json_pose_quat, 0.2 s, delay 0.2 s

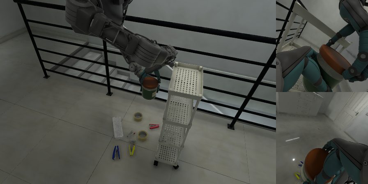R 315 -10 793, 3 -6 -100, -90 -43 0, 96, tips 15 -13 123, 21 106 123, 3 106 125, -13 101 122. L 317 -3 724, 32 -88 -35, -94 -33 -4, 93, tips 14 11 123, 20 -100 126, 4 -93 126, -13 -96 122. Base. Camera 530 -891 1491, -24 72 -66, 94 34 3
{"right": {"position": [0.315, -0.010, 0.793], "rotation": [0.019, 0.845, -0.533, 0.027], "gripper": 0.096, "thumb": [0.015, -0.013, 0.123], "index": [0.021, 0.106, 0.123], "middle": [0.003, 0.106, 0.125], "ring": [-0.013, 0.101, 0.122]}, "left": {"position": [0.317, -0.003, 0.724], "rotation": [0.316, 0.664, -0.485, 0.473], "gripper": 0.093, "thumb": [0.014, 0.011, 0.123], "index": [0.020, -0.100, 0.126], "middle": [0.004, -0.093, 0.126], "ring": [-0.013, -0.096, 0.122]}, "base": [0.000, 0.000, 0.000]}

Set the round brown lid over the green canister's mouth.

{"right": {"position": [0.316, -0.010, 0.793], "rotation": [0.020, 0.845, -0.533, 0.028], "thumb": [0.015, -0.018, 0.121], "index": [0.021, 0.113, 0.119], "middle": [0.003, 0.112, 0.122], "ring": [-0.013, 0.109, 0.120]}, "left": {"rotation": [0.316, 0.664, -0.486, 0.473], "gripper": 0.077, "thumb": [0.017, -0.034, 0.126], "index": [0.019, -0.073, 0.129], "middle": [0.004, -0.082, 0.126]}}
